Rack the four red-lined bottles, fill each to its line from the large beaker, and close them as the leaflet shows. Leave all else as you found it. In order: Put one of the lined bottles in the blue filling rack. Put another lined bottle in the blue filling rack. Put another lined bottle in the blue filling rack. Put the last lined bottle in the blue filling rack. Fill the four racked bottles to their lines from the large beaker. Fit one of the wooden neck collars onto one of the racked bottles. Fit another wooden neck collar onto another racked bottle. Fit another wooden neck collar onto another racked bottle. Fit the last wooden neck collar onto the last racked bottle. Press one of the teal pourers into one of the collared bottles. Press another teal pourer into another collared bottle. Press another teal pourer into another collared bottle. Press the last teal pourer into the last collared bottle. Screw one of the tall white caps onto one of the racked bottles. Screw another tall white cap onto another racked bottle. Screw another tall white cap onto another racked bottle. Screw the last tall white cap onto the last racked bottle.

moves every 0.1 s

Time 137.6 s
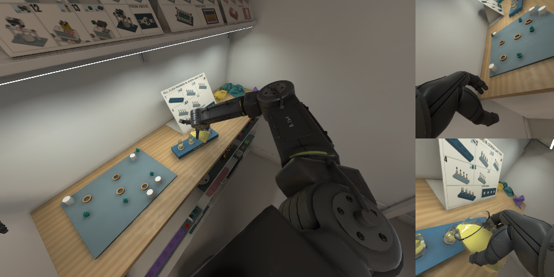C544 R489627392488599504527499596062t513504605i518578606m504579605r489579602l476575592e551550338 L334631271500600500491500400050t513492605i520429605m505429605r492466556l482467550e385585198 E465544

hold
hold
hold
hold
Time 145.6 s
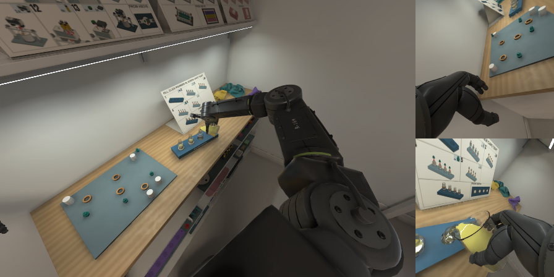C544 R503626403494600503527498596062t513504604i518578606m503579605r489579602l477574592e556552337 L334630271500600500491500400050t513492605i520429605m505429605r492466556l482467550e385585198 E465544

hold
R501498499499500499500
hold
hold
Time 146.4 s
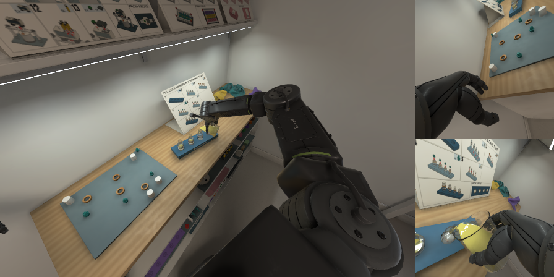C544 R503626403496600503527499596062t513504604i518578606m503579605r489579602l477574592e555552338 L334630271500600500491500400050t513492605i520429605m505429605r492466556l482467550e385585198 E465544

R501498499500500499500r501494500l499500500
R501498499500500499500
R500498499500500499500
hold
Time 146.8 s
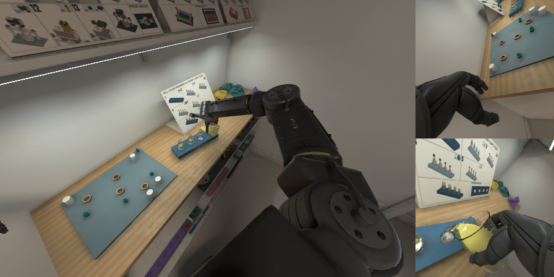C544 R503625403497600502527499596062t513504604i518577606m503578605r490579602l477574592e555552338 L334630271500600500491500400050t513492605i520429605m505429605r492466556l482467550e385585198 E465544

R500499499500500499500
hold
R501499499500500499500
R501498499
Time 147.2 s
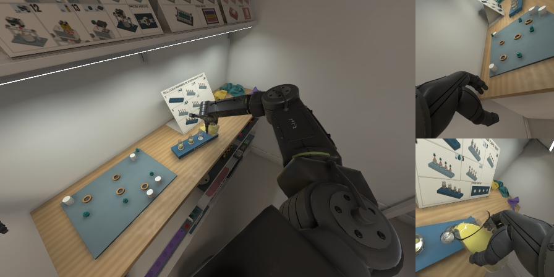C544 R502626403498600502527498596062t513504604i518577606m503578605r490579602l477574592e554552338 L334630271500600500491500400050t513492605i520429605m505429605r492466556l482467550e385585198 E465544

R501498499500500499500
hold
hold
hold
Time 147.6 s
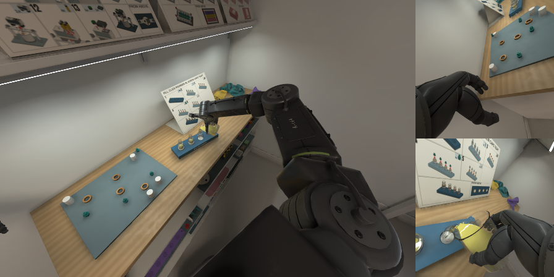C544 R502625403498600502527498596062t513504604i518577606m503579605r490579602l477574592e554552338 L334630271500600500491500400050t513492605i520429605m505429605r492466556l482467550e385585198 E465544

hold
hold
hold
hold
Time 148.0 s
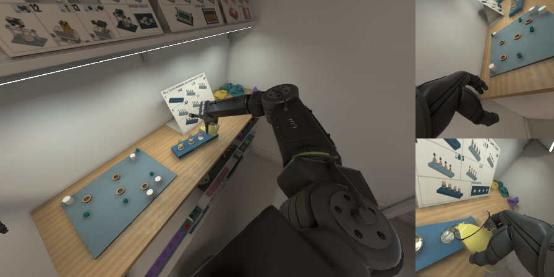C544 R502625403498600502527498596062t513504604i518577605m503579605r490579602l476574592e554552338 L334630271500600500491500400050t513492605i520429605m505429605r492466556l482467550e385585198 E465544

hold
hold
hold
hold
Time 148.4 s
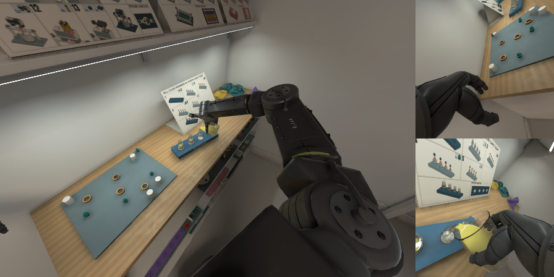C544 R502625403498600502527498596062t513504604i518577605m503579605r490579602l476574592e554552338 L334630271500600500491500400050t513492605i520429605m505429605r492466556l482467550e385585198 E465544

hold
hold
R501498499499500499500
R500498499
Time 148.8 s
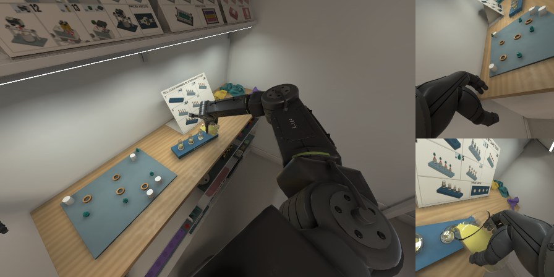C544 R503625403499600502527499596062t513504604i518577605m503579605r490579602l476574592e554552338 L334630271500600500491500400050t513492605i520429605m505429605r492466556l482467550e385585198 E465544

R500498499499500498500
R500498499500500499500
hold
hold
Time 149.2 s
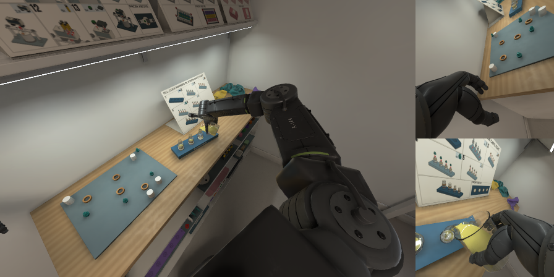C544 R502625403500600501527499596062t513504604i518577605m503579605r490579602l476574592e553552338 L334631271500600500491500400050t513492605i520429605m505429605r492466556l482467550e385585198 E465544

hold
hold
hold
hold
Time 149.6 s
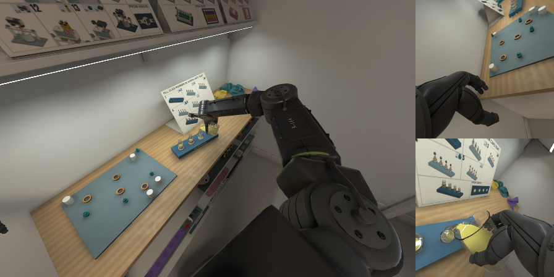C544 R502625403500600502527499596062t513504604i518577605m503579605r490579602l476574592e553552338 L334630271500600500491500400050t513492605i520429605m505429605r492466556l482467550e385585198 E465544

hold
hold
hold
hold
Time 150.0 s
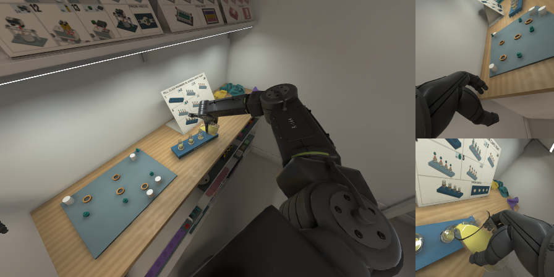C544 R502625403500600502527499596062t513504604i518577605m503579605r490579602l476574592e553552338 L334630271500600500491500400050t513492605i520429605m505429605r492466556l482467550e385585198 E465544

hold
hold
hold
hold
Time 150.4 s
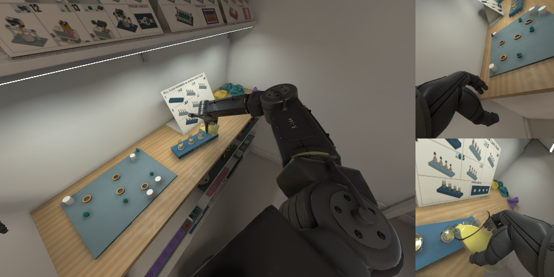C544 R502625403500600502527499596062t513504604i518577605m503579605r490579602l476574592e553552338 L334630271500600500491500400050t513492605i520429605m505429605r492466556l482467550e385585198 E465544

hold
hold
hold
hold
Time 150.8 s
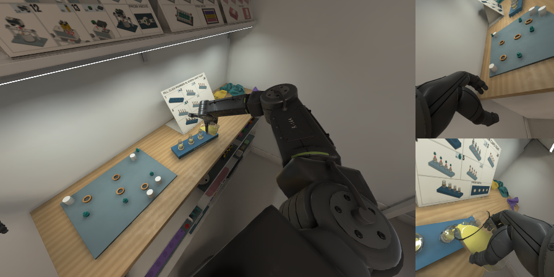C544 R502625403500600502527499596062t513504604i518577605m503579605r490579602l476574592e553552338 L334630271500600500491500400050t513492605i520429605m505429605r492466556l482467550e385585198 E465544

hold
hold
hold
hold
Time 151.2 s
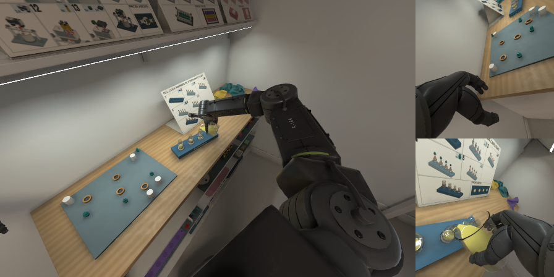C544 R502625403500600502527499596062t513504604i518577605m503579605r490579602l476574592e553552338 L334630271500600500491500400050t513492605i520429605m505429605r492466556l482467550e385585198 E465544

Rm501486499r499495500
hold
R500498499500500499500
R500498499500500498500
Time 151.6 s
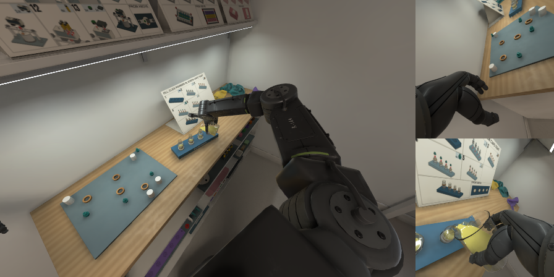C544 R502625403500600502527499596062t513504604i518578605m504579605r489579602l476574592e553552338 L334630271500600500491500400050t513492605i520429605m505429605r492466556l482467550e385585198 E465544

hold
hold
hold
hold
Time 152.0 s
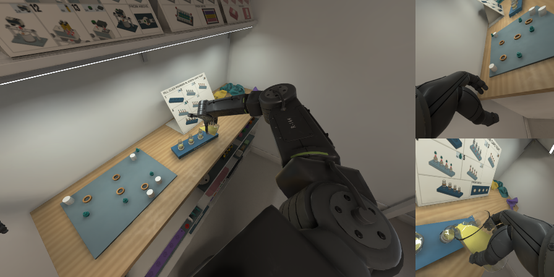C544 R502625403501600501527498596062t513504604i518578605m504579605r489579602l476574592e553552338 L334630271500600500491500400050t513492605i520429605m505429605r492466556l482467550e385585198 E465544

hold
hold
hold
hold
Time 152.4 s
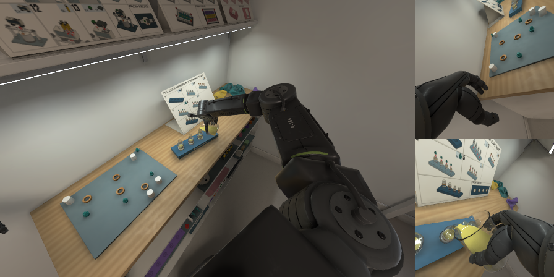C544 R502625403501600501527498596062t513504604i518578605m504579605r489579602l476574592e553552338 L334630271500600500491500400050t513492605i520429605m505429605r492466556l482467550e385585198 E465544

hold
hold
hold
Rt500541491r501494500
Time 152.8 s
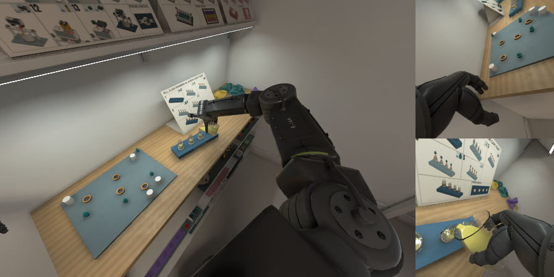C544 R502625403501600501527498596062t513504604i518578605m504579605r489579602l476574592e553552338 L334630271500600500491500400050t513492605i520429605m505429605r492466556l482467550e385585198 E465544

hold
hold
hold
hold
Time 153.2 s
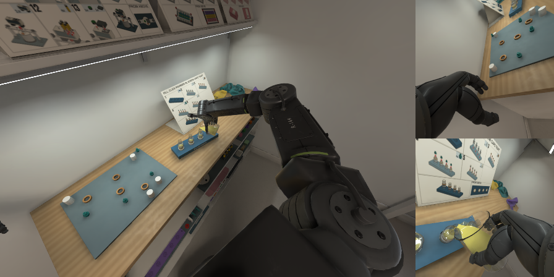C544 R502625403501600501527498596062t513504604i518578605m504579605r489579602l477574592e553552338 L334630271500600500491500400050t513492605i520429605m505429605r492466556l482467550e385585198 E465544

hold
hold
hold
R501498499499500499500
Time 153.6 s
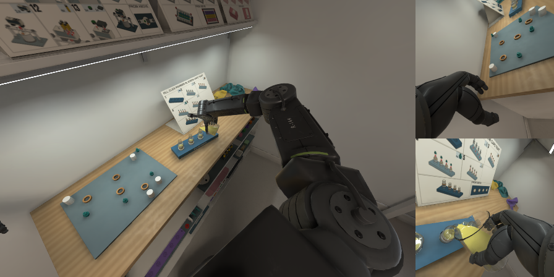C544 R502625403501600501527498596062t513504604i518578605m504579605r489579602l477574592e553552338 L334630271500600500491500400050t513492605i520429605m505429605r492466556l482467550e385585198 E465544

hold
hold
hold
hold
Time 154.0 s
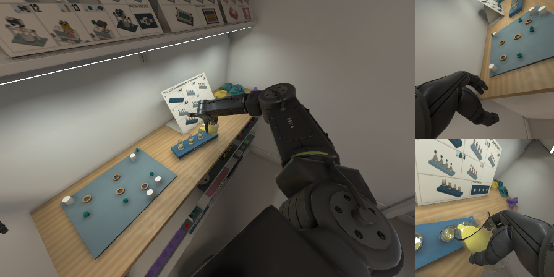C544 R502625403502600501527499596062t513504604i518578605m504579605r489579602l477574592e552552338 L334630271500600500491500400050t513492605i520429605m505429605r492466556l482467550e385585198 E465544

hold
R502500499501500504500
R504502498503500508500
R505505498504500512500
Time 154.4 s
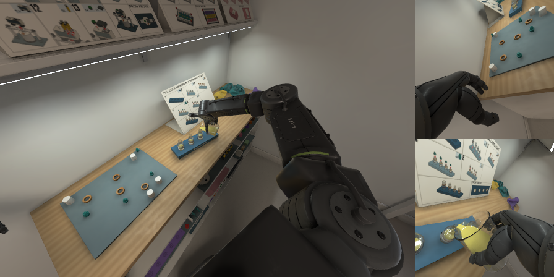C544 R503625403498600502527499596062t513504604i518578605m504579605r489579602l477574592e554552338 L334631271500600500491500400050t513492605i520429605m505429605r492466556l482467550e385585198 E465544

R506505498504500514500
R505504498
hold
R501500499501500503500
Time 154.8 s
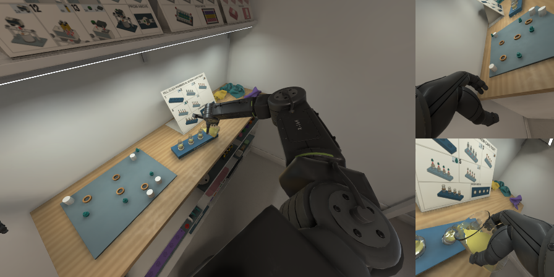C544 R503627403488599505527499596062t513504604i518578605m504579605r489579602l477574592e559553337 L334630271500600500491500400050t513492605i520429605m505429605r492466556l482467550e384585198 E465544

hold
Rt501541491l500501500
hold
hold
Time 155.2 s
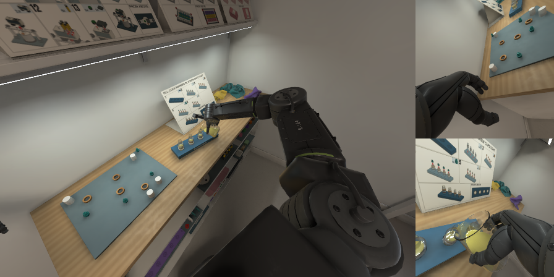C544 R503627403487599505527499596062t513504604i518578605m504579605r489579602l477576592e560554337 L334630271500600500491500400050t513492605i520429605m505429605r492466556l482467550e385585198 E465544

hold
Ri499479499l500498501
hold
hold
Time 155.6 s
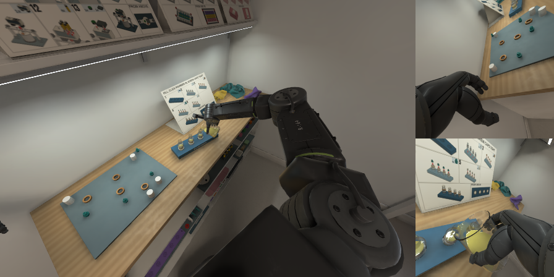C544 R503627403487599505527499596062t513504604i518578605m504579605r489579602l477575592e560554337 L334630271500600500491500400050t513492605i520429605m505429605r492466556l482467550e385585198 E465544

hold
hold
R506498503500499500500
R512497509500498501500
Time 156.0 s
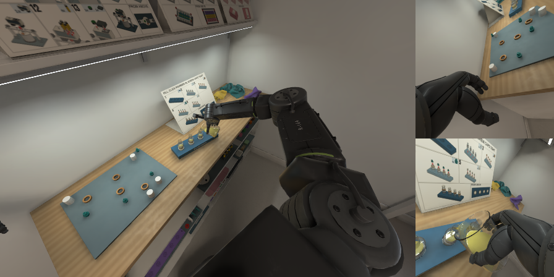C544 R504627404487599505527499596062t513504604i518578605m504579605r489579602l477574592e560554337 L334630271500600500491500400050t513492605i520429605m505429605r492466556l482467550e385585198 E465544

R521496517500496502500
R528495523501494503500
R532494526501493503500
R532494526501494503500t502541490e510500497
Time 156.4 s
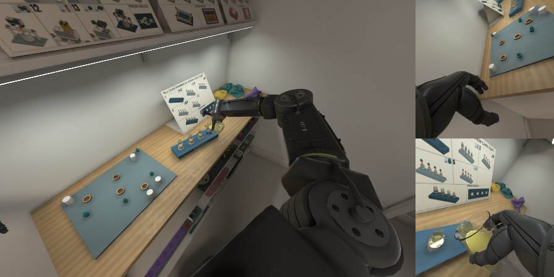C544 R511626410484599504521499598062t513504604i518578605m504579605r489579602l477574592e563554336 L334630271500600500491500400050t513492605i520429605m505429605r492466556l482467550e384585198 E465544

R527494522501495503500
R520495517501496502500
R513497510
R507498504501499501500
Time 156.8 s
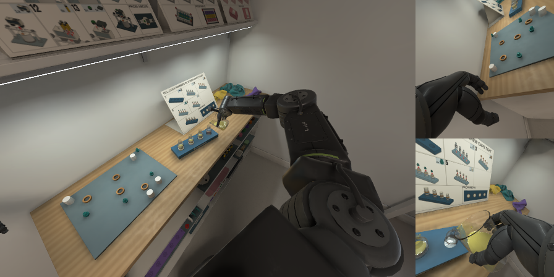C544 R517625416482598504517499599062t514504604i518578605m504579605r489579602l477574592e565554335 L334630271500600500491500400050t513492605i520429605m505429605r492466556l482467550e384585198 E465544

hold
hold
hold
hold
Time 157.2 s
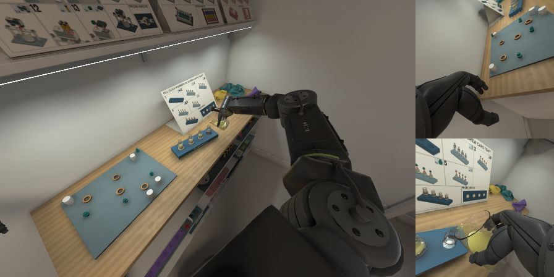C544 R517625416481598504517499599062t514504604i518578605m504579605r489579602l477574592e566554335 L334630271500600500491500400050t513492605i520429605m505429605r492466556l482467550e384585198 E465544

hold
Rm500485498l501500500
R500499498
hold
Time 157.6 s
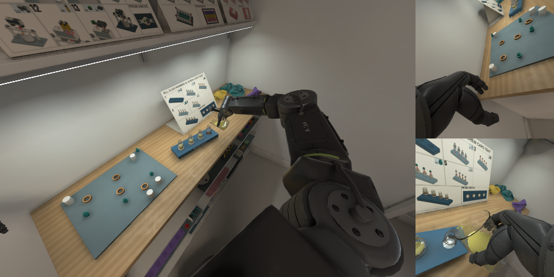C544 R517625416481598505517499599062t514504604i518578605m504579605r489579602l477575592e566554335 L334630271500600500491500400050t513492605i520429605m505429605r492466556l482467550e384585198 E465544

hold
hold
hold
hold
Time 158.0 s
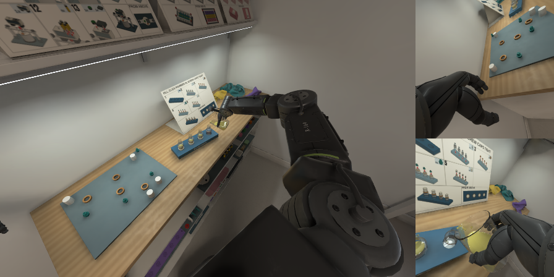C544 R517625416481598505517499599062t514504604i517578605m504579605r489579602l477575592e566555335 L334630271500600500491500400050t513492605i520429605m505429605r492466556l482467550e384585198 E465544

hold
hold
hold
hold
